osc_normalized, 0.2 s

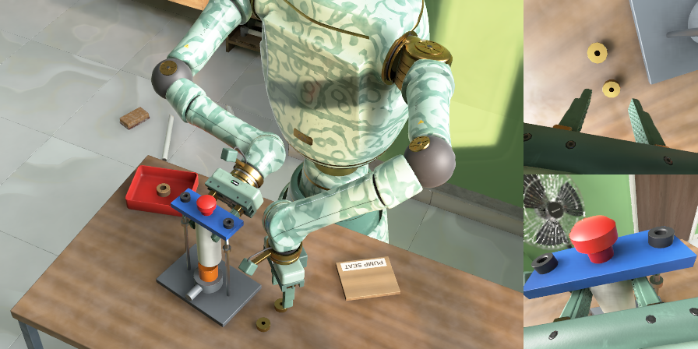R 576 93 188, 95 7 -31, 7 -100 -1, 48. L 515 247 62, 0 0 -100, -49 -87 0, 53. Base. Camera 1299 878 1394, -53 -47 -70, -67 74 1

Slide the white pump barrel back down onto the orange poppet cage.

[0.022, 0.005, -0.001, 0.000, 0.000, 0.000, 0.28, 0.000, 0.000, 0.000, 0.000, 0.000, 0.000, 0.04, 0.000, 0.000, 0.000]
